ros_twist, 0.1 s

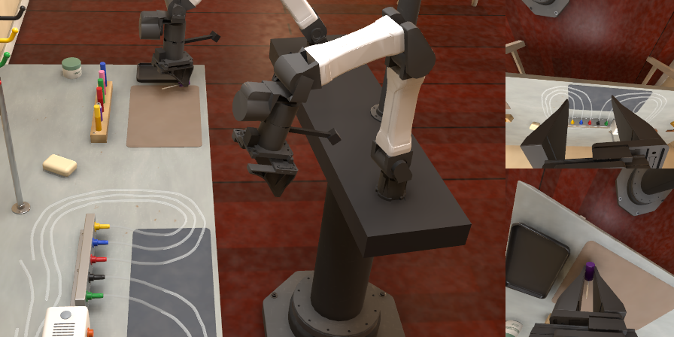R 441 -305 28, 8 3 -100, -30 95 0, 14. L 362 360 198, 28 2 -96, -8 100 0, 75. Camera 713 1489 1163, -21 -76 -62, -97 22 5

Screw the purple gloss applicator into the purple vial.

right_twist: {linear: {x: -0.018, y: 0.018, z: 0.000}, angular: {x: 0.00, y: 0.01, z: 1.18}}
right_gripper: {position: 0.012}
left_twist: {linear: {x: 0.000, y: 0.000, z: 0.000}, angular: {x: 0.00, y: 0.00, z: 0.00}}
left_gripper: {position: 0.075}
